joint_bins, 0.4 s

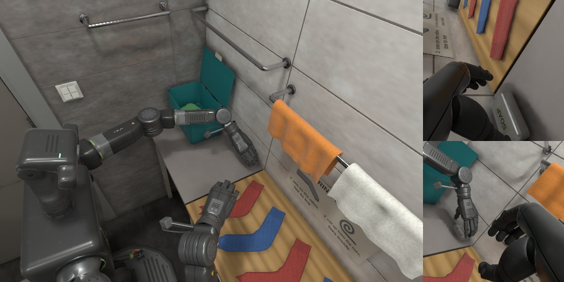R joints 61 48 -21 132 67 -70 23, 454 -122 1084, 42 38 -83, 62 55 56, 41, tips 14 19 124, 21 75 125, 4 75 125, -12 75 121, -28 77 109. L joints 96 20 -91 41 124 -58 -93, 717 118 896, 45 -3 -89, 8 100 0, 96, tips 15 12 123, 21 -106 124, 4 -106 125, -13 -107 122, -27 -102 104. Torso joints 214. Base. Camera 258 -457 1755, 31 61 -73, 90 -44 0

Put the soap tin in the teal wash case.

128 128 128 128 128 128 128 109 128 128 128 128 128 128 128 128 128 128 128 128 128 128 128 127 126 129 124 128 127 125 255 128 128 128 128 128 128 128 128 128 128 128 128 128 128 128 128 128 128 128
